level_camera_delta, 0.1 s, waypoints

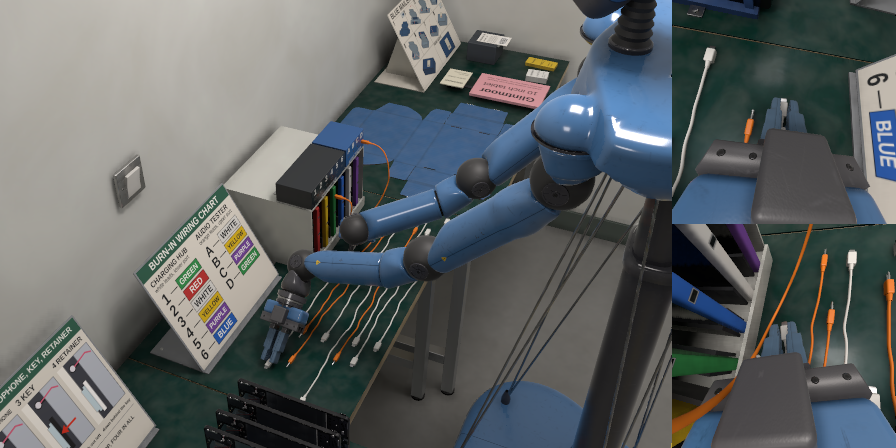R 56 1376 1717, 8 64 76, 99 5 -15, 12. L -159 1377 1263, -34 64 -69, -90 0 44, 11. Base. Camera 1395, 0 62 79, 100 1 0

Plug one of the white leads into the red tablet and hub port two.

R500502500500500500488 L500500500500499500489 B501500500
